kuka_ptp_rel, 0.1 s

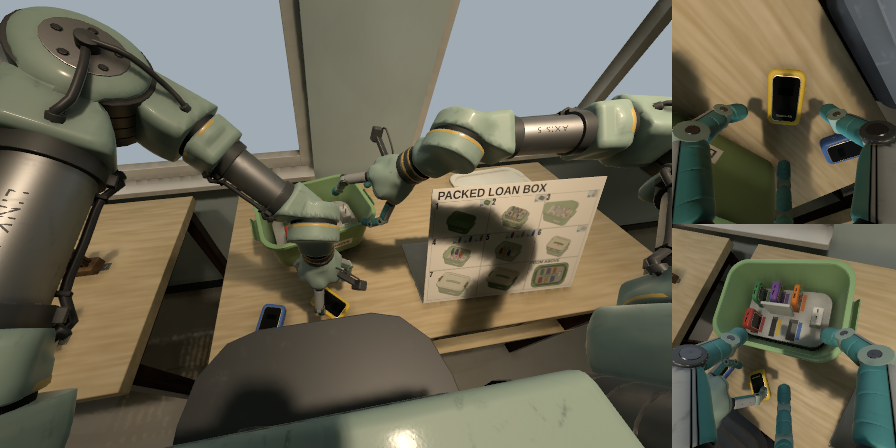R joints 108 52 -104 131 -123 61 -11, 475 -121 1040, 44 44 -79, -2 -87 -50, 92, tips 0 -54 147, 47 27 147, -47 27 146. L joints 113 -1 -127 121 -103 54 -91, 346 -20 888, 3 -2 -100, -98 19 -3, 91, tips 0 54 147, 47 -27 146, -46 -27 146. Torso joints 362. Base. Head -9 49. Camera 103 -15 1393, 65 -10 -76, -15 -99 0

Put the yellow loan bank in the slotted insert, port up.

R: GRIP(91.9)
L: PTP_REL {A1 -0.07, A2 -0.08, A3 -0.07, A4 -0.13, A5 0.18, A6 -0.04, A7 -0.18}
